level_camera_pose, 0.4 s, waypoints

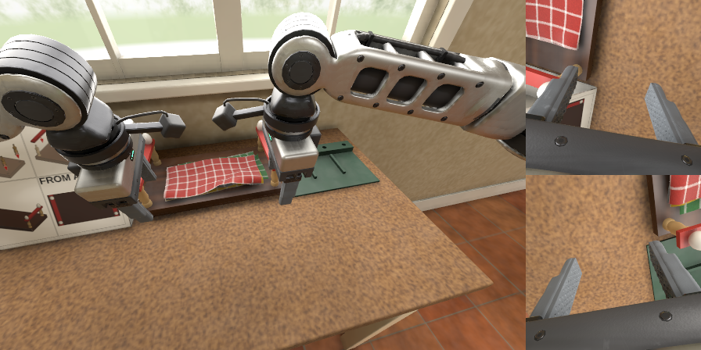R 30 256 270, -4 98 17, -21 -17 96, 70. L -201 264 240, -6 96 26, 20 27 -94, 69. Base. Head 2 42. Camera 407, 0 67 74, 100 0 0
R508564317496598517479483596070 L450566310494596526520527406069 B500500500 E500500

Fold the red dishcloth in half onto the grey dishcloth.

R507564317 L446564302496598517521518404069
